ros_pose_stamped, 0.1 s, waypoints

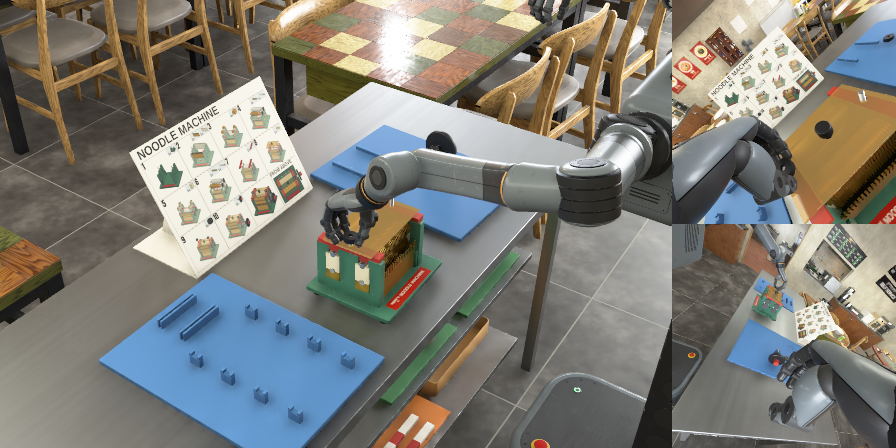R 467 -359 344, 0 -1 -100, 33 94 -1, 31, tips 17 23 123, 26 70 125, 6 70 125, -15 70 121. L 492 475 169, 0 2 -100, -99 12 0, 21, tips 16 -28 124, 25 -65 124, 6 -66 124, -14 -62 121. Base. Camera -263 1582 1172, 47 -66 -59, -81 -58 0
right_pose: {position: {x: 0.4672, y: -0.3586, z: 0.3441}, orientation: {x: -0.169, y: -0.986, z: 0.006, w: 0.001}}
right_gripper: {position: 0.0306}
right_thumb: {thumb_x: 0.0167, thumb_y: 0.0232, thumb_z: 0.1233}
right_index: {index_x: 0.0257, index_y: 0.0704, index_z: 0.1245}
right_middle: {middle_x: 0.0056, middle_y: 0.0703, middle_z: 0.1247}
right_ring: {ring_x: -0.0147, ring_y: 0.0704, ring_z: 0.1212}
left_pose: {position: {x: 0.4922, y: 0.4747, z: 0.1690}, orientation: {x: -0.664, y: 0.748, z: 0.006, w: 0.007}}
left_gripper: {position: 0.0213}
left_thumb: {thumb_x: 0.0156, thumb_y: -0.0276, thumb_z: 0.1235}
left_index: {index_x: 0.0252, index_y: -0.0654, index_z: 0.1239}
left_middle: {middle_x: 0.0056, middle_y: -0.0655, middle_z: 0.1240}
left_ring: {ring_x: -0.0139, ring_y: -0.0616, ring_z: 0.1213}
base: {forward: 0.0000, left: 0.0000, turn_left: 0.000}

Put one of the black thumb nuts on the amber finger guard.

right_pose: {position: {x: 0.4677, y: -0.3589, z: 0.3442}, orientation: {x: -0.165, y: -0.986, z: 0.006, w: 0.002}}
right_thumb: {thumb_x: 0.0167, thumb_y: 0.0234, thumb_z: 0.1233}
right_index: {index_x: 0.0253, index_y: 0.0706, index_z: 0.1247}
right_middle: {middle_x: 0.0056, middle_y: 0.0699, middle_z: 0.1247}
right_ring: {ring_x: -0.0146, ring_y: 0.0699, ring_z: 0.1212}
left_pose: {position: {x: 0.4930, y: 0.4739, z: 0.1678}, orientation: {x: -0.542, y: 0.840, z: 0.005, w: 0.008}}
left_gripper: {position: 0.0057}
left_thumb: {thumb_x: 0.0186, thumb_y: -0.0426, thumb_z: 0.1195}
left_index: {index_x: 0.0243, index_y: -0.0577, index_z: 0.1212}
left_middle: {middle_x: 0.0056, middle_y: -0.0595, middle_z: 0.1220}
left_ring: {ring_x: -0.0142, ring_y: -0.0620, ring_z: 0.1213}
base: {forward: -0.0001, left: 0.0000, turn_left: -0.001}
